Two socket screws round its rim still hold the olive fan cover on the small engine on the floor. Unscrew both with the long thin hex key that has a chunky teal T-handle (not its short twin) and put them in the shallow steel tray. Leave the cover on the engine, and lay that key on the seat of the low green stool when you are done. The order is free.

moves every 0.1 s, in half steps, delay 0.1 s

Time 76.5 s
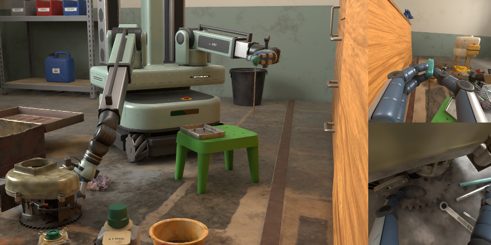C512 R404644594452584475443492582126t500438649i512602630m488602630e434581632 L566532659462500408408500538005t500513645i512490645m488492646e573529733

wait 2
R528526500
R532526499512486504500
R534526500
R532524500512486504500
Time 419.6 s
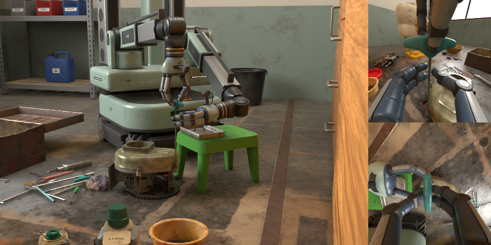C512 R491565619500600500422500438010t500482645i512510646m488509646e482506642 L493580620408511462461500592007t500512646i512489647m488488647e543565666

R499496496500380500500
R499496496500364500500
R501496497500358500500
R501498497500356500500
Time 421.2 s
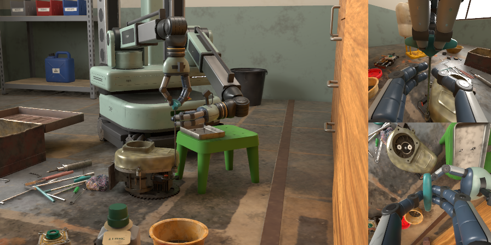C512 R492565619500600500587500549010t500482645i512510646m488509646e483506643 L493580620408511462461500592007t500512646i512489647m488488647e543565666

R500498500500486500500
hold
hold
hold
Lt500495500i500505500m500506500
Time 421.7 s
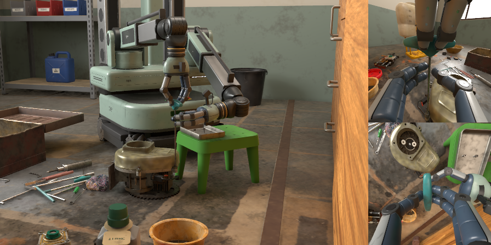C512 R492565619500600500584500554010t500482645i512510646m488509646e483506642 L493580620408511462461500592007t500512646i512489647m488488647e543565666

hold
Lt500495500i500506500m500506500
Lt500498499i500502499m500502499
Lt500495497i500505497m500505497
Lt500494497
Lt500493497i500506497m500506497
Li500506498m500506498
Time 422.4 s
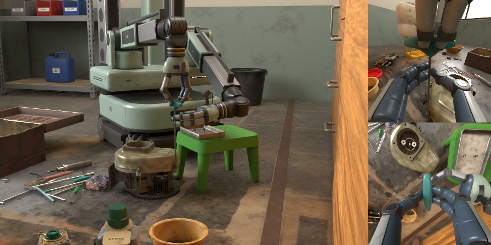C512 R492565619500600500584500554010t500482645i512510646m488509646e483506642 L493580620408511462461500592000t500509645i512491647m488491647e543565666

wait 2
R500496500500502500500t500510497i500492497m500492497
R500494500500504500500t500501500i500499500m500499500
R500488500500506500500t500498500i500502500m500502500
R500480500500508500500t500496500i500504500m500504500
R500470500500520500500t500496499i500504499m500504499
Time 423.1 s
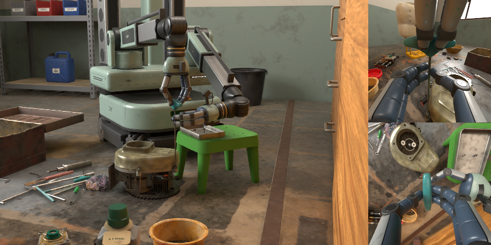C512 R492564619500600500585500552014t500480646i512511647m488511647e483505642 L493580620408511462461500592000t500509645i512491647m488491647e543565666

R501464502500538500500i500503500
R501468502500572500500t500501500i500506500m500507500
R498478501500606500500
R497488499500628500500i500505501
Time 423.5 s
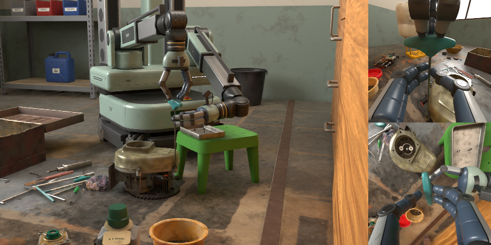C512 R492559619500600500596500528022t500477645i512517646m488517646e483501642 L493580620408511462461500592000t500509645i512491647m488491647e543566666

R497494499500640500500
R498496501500644500500
R498498501500644500500m500501500
R496498500500644500500
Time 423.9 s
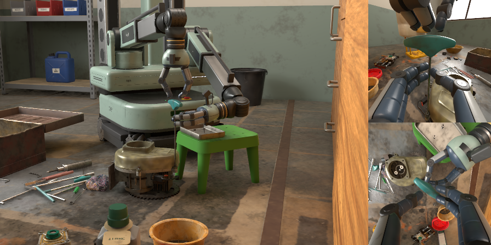C512 R492558619500600500592500461024t500479645i512520647m488520646e483500642 L493580620408511462461500592000t500509645i512491647m488491647e543566666

R496498500500644500500
R497498499500646500500
R498498501500646500500
R498498501500646500500
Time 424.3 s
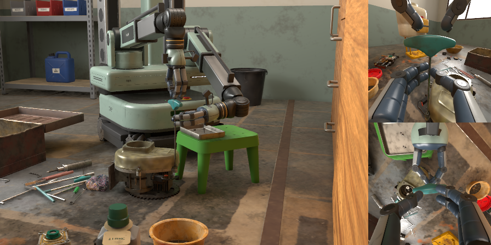C512 R491558619500600500535500406024t500479645i512520647m488520646e482500642 L493580620408511462461500592000t500509645i512491647m488491647e543565666

R498498501500644500500
R498500501500644500500
R500502500500638500500
R500514500500612500500
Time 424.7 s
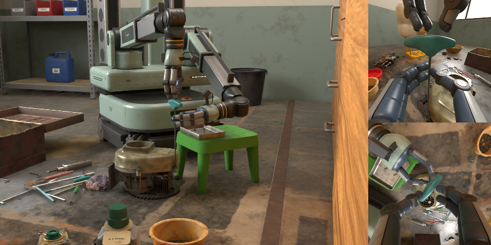C512 R491558619500600500447500415024t500479645i512520647m488521646e482501642 L493580620408511462461500592000t500509645i512491647m488491647e543565666

R500524500500578500500
R500532500500544500500
R500532500500522500500
R500522500
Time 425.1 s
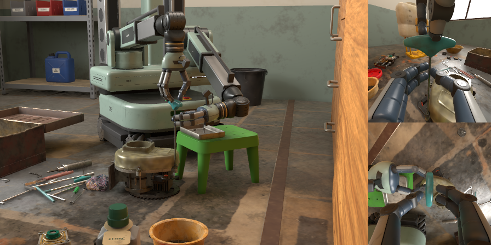C512 R491562619500600500417500445024t500479645i512520647m488521646e482503642 L493580620408511462461500592000t500509645i512491647m488491647e543565666

hold
hold
hold
hold
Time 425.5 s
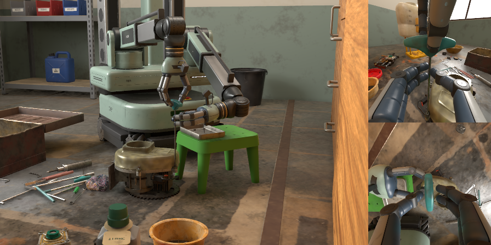C512 R491565619500600500414500448024t500479645i512520647m488521646e482506642 L493580620408511462461500592000t500509645i512491647m488491647e543565666

Rt500504500i500494499m500496500 Lt500497499i500503499m500503499
Lt500501500i500501500m500501500
Rt500504500m500496500 Lt500502500i500498500m500498500
Rt500504500i500495500m500496500 Lt500503500i500496500m500496500
Rt500504500m500496500
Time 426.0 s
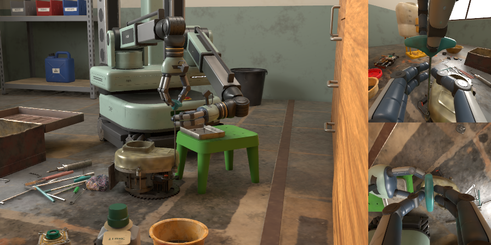C512 R491565619500600500415500448015t500483645i512515646m488516646e482506642 L493580620408511462461500592005t500511646i512490647m488490647e543565666

Rt500499500i500501500m500496500 Li500498500m500498500
Rm500495500
Rt500505498i500495498m500497499
Rt500515495i500489497m500493497 Li500501499m500501499
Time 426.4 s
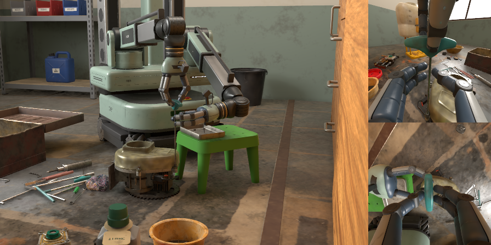C512 R491565619500600500415500448014t500482645i512515646m488513647e482506642 L493580620408511462461500592008t500512646i512488647m488488647e543565666

Rt500522490i500484494m500488494
R500498500500492500500t500522490i500484494m500486494
R500498500500478500500i500483493m500485493
R500498500500448500500
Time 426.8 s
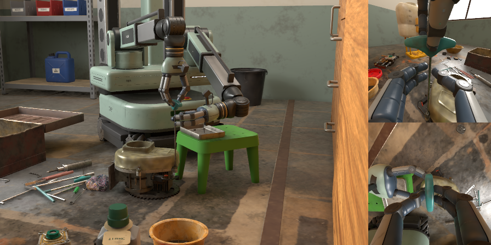C512 R491565619500600500417500445010t500486645i512514646m488513646e482506642 L493580620408511462461500592007t500512646i512489646m488489646e543565666

R498498501500410500500
R498498501500380500500
R498498501500362500500
R500498500500356500500
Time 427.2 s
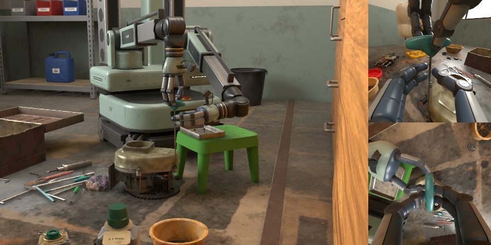C512 R491565619500600500461500408010t500486645i512513646m488513646e482506642 L493580620408511462461500592007t500512646i512489646m488489646e543565666

R500498500500354500500
R500498500500354500500
R500498500500354500500
R502498499500354500500
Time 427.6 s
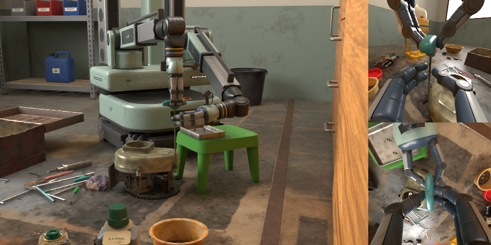C512 R491565619500600500541500409010t500486645i512513646m488513646e482506642 L493580620408511462461500592007t500512646i512489646m488489646e543565666

R502498499500354500500
R502498499500354500500
R502498499498354501500
R502498499498354501500
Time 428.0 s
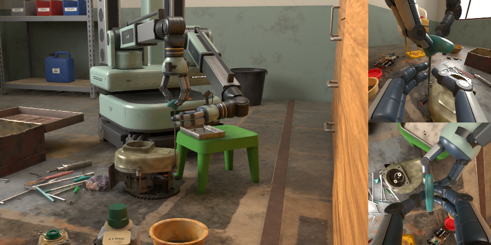C512 R491565619501600500595500468010t500486645i512513646m488513646e482506642 L493580620408511462461500592007t500512646i512489646m488489646e543565666

R503498501498354501500
R501498502501370502500
R501498502501400502500
R500498500500436500500
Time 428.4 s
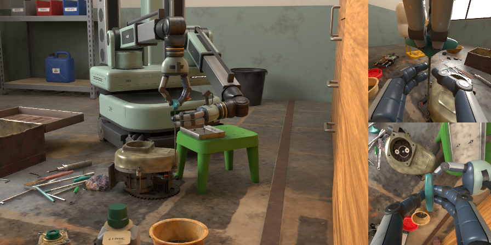C512 R491565619500600500591500541010t500486645i512513646m488513646e482506642 L493580620408511462461500592007t500512646i512489646m488489646e543565666

R500498500500466500500
hold
hold
hold
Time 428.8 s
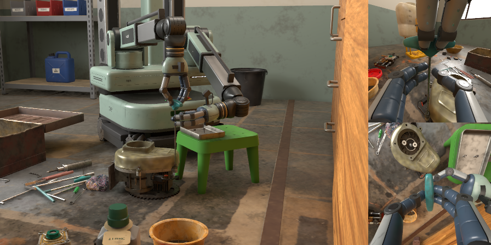C512 R491565619500600501584500554010t500486645i512513646m488513646e482506642 L493580620408511462461500592007t500512646i512489646m488489646e543565666

hold
Lt500494499i500504500m500504500
hold
Lt500495500i500505500m500505500
Lt500499499i500501499m500501499
Lt500496498i500504498m500504498
Lt500495497
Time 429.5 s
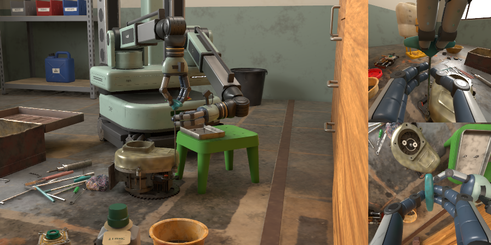C512 R491565619500600501584500554010t500486645i512513646m488513646e482506642 L493580620408511462461500592001t500509645i512491647m488491647e543565666

Lt500494497i500505498
Rt500519491 Lt500495498m500504498
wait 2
R500496500498502501500t500510496i500491497m500492497
R500494500498504501500t500501500i500499500m500499500
R500488500498506501500t500498500i500502500m500502500
R500480500500508500500t500496500i500504500m500504500
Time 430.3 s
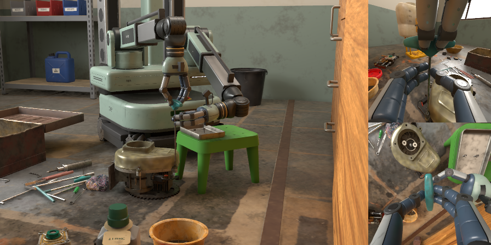C512 R491564619500600500585500553013t500484646i512514647m488514647e482506642 L493580620408511462461500592001t500509645i512491647m488491646e543565666

R500470500500520500500t500495500i500506500m500506500
R500464500500538500500t500495500
R500468500500572500500t500498500
R501478502500604500500
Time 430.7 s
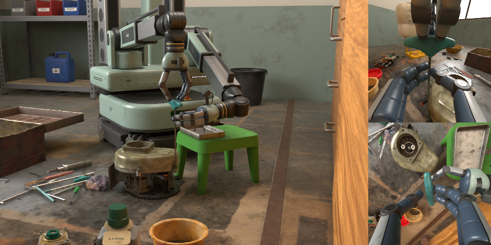C512 R491560619500600500592500540024t500479646i512520647m488520647e482502642 L493580620408511462461500592001t500509645i512491647m488491646e543565666

R501488502500628500500
R501494502500638500500
R500496500500642500500
R498498501500644500500
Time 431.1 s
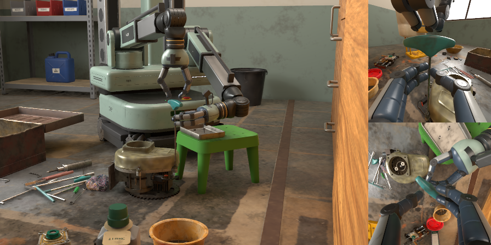C512 R491558619500600500593500462024t500479646i512520647m488520647e482500642 L493580620408511462461500592001t500509645i512491647m488491646e543565666

R498498501500644500500
R498498501500644500500
R500498500500644500500
R500498500500644500500
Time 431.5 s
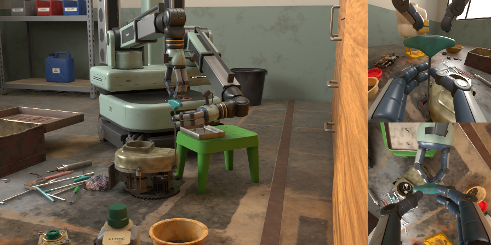C512 R491558619500600500545500411024t500479646i512520647m488520647e482500642 L493580620408511462461500592001t500509645i512491647m488491646e543565666

R500498500500644500500
R498498501500644500500
R498498501500644500500
R500502500498638501500
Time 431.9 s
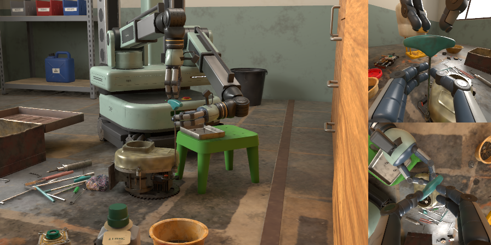C512 R491558619500600500457500410024t500479646i512520647m488520647e482500642 L493580620408511462461500592001t500509645i512491647m488491646e543565666

R500514500498610501500
R501526502500576500500
R501532502500544500500
R500532500500522500500
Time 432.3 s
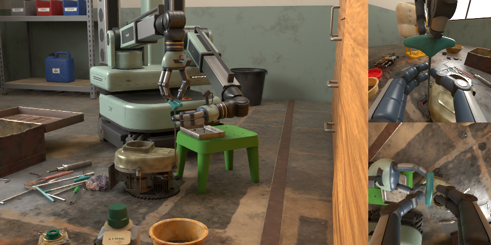C512 R491561619500600500419500441024t500479646i512520647m488520647e482502642 L493580620408511462461500592001t500509645i512491647m488491646e543565666

R500522500500510500500
hold
hold
hold
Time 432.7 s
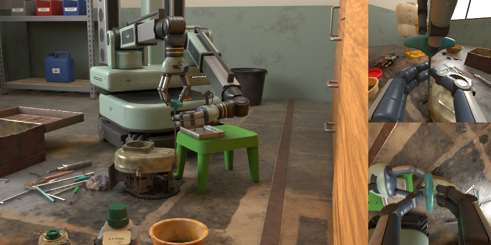C512 R491565619500600500415500447024t500479646i512520647m488520647e482506642 L493580620408511462461500592001t500509645i512491647m488491646e543565666

hold
Rt500505500i500495500m500495500 Lt500498499i500503499m500502500
Lt500501500i500501500m500501500
Rt500505500i500495500m500495500 Lt500502500i500498500m500498500
Rt500505500i500494500m500494500 Li500498500
Rt500505500i500494500m500494500
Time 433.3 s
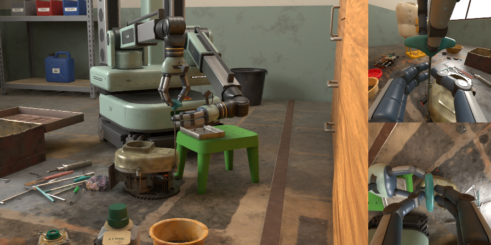C512 R491565619500600500415500447014t500484646i512515647m488515647e482506642 L493580620408511462461500592004t500511645i512490647m488490646e543565666

Rt500501499i500499499m500499499 Lm500500499
Rt500509496i500494497m500494497 Lm500501500
Rt500517492i500488495m500488495
Rt500522489i500483493m500484493
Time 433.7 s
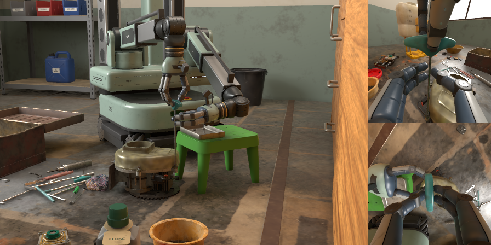C512 R491565619500600500415500447012t500485645i512514647m488514647e482506642 L493580620408511462461500592005t500511645i512489647m488490646e543565666

hold
R500496500500492500500t500520490m500484493
R500496500500478500500
R500496500500448500500
R498498501500410500500
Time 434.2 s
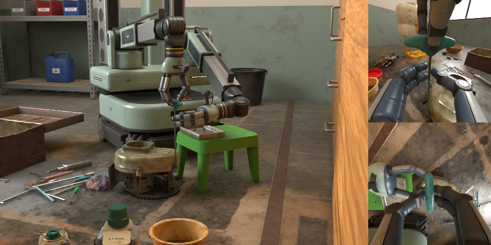C512 R491565619500600500418500443010t500486645i512514646m488513646e482506642 L493580620408511462461500592004t500511645i512489647m488490646e543565666

R498498501500380500500
R498498501500364500500 Lt500501500m500499500
R500498500500358500500
R500498500500356500500
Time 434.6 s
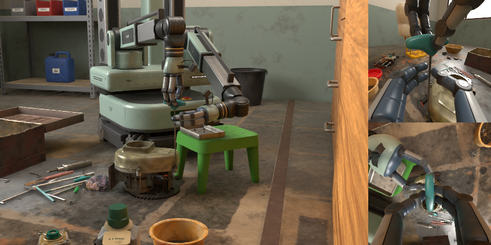C512 R491565619500600500472500404010t500486645i512514646m488513646e482506642 L493580620408511462461500592005t500511645i512489647m488490646e543565666

R500498500500354500500
R500498500500354500500 Lt500501500
R501498497500354500500
R501498497500356500500
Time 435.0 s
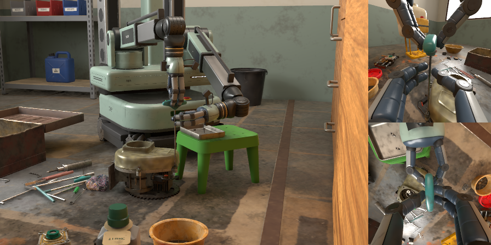C512 R491565619500600500551500414010t500486645i512514646m488513646e482506642 L493580620408511462461500592006t500512645i512489647m488489646e543565666

R502498499500356500500
R502496499500356500500
R503496501500354500500
R503496501500354500500
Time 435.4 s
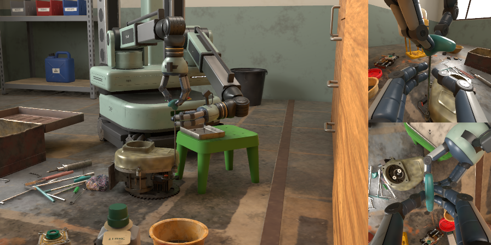C512 R491565619500600500598500478010t500486645i512514646m488513646e482506642 L493580620408511462461500592007t500513645i512489647m488489646e543565666

R503498501500370500500
R502498499498400501500
R500498500498436501500
R500498500498466501500
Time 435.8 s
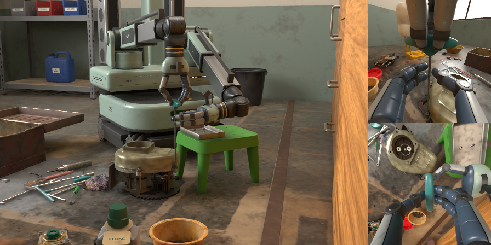C512 R491564619500600500591500541010t500486645i512514646m488513646e482506642 L493580620408511462461500592007t500513645i512489647m488489646e543565666

hold
hold
hold
hold
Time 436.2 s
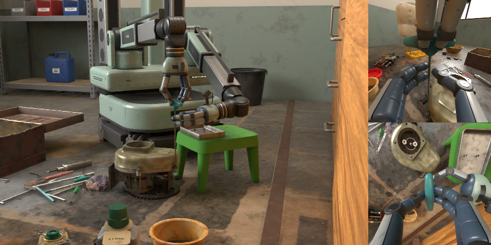C512 R491565619500600500584500554010t500486645i512514646m488513646e482506642 L493580620408511462461500592007t500513645i512489647m488489646e543565666

Lt500495500i500505500m500504500
hold
Lt500495500i500505500m500505500
Lt500499499i500502499m500501499
Lt500496497i500504497m500503498
Lt500495497i500505497m500504498
hold
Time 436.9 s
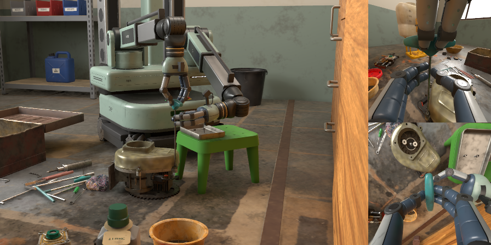C512 R491565619500600500584500554010t500486645i512514646m488513646e482506642 L493580620408511462461500592001t500509645i512491647m488491646e543565666

hold
R500496500500502500500t500510496i500491497m500492497
R500494500500504500500t500501500i500499500m500499500
R500488500500506500500t500498500i500502500m500502500
R500480500500508500500t500496500i500504500m500504500
R500470500500520500500t500495499i500506499m500506499
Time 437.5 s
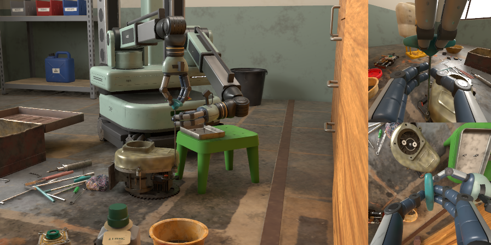C512 R491564619500600500585500552015t500484646i512516647m488516647e482505642 L493580620408511462461500592001t500509645i512491647m488491646e543565666

R500464500500538500500t500495500i500505500m500505500
R500468500500572500500t500497500i500503500m500503500
R499478503500604500500
R499488503500628500500
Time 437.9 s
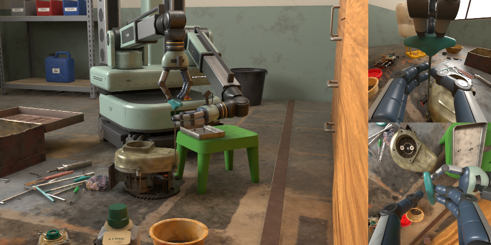C512 R491559619500600500594500535024t500479645i512520646m488520646e482501642 L493580620408511462461500592001t500509645i512491646m488491646e543566666

R498494501500638500500
R500496500500642500500 L500496500
R500498500500644500500
R500498500500644500500
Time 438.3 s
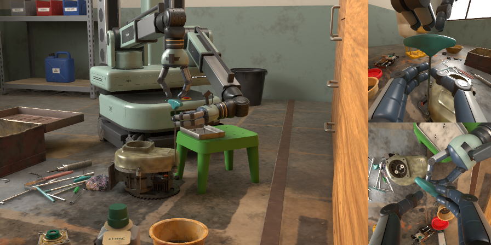C512 R491558619500600500593500462024t500479645i512520646m488520646e482500642 L493580620408511462461500592001t500509645i512491646m488491646e543565666

R500498500500644500500
R498498501500644500500
R499498503500644500500
R499498503500644500500
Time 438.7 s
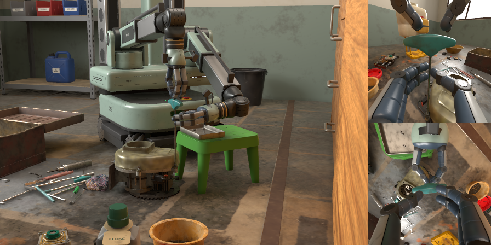C512 R491558619500600500526500404024t500479645i512520646m488520646e482500642 L493580620408511462461500592001t500509645i512491646m488491646e543565666

R501498502500644500500
R500498500500642500500
R500502500500638500500
R500514500500610500500
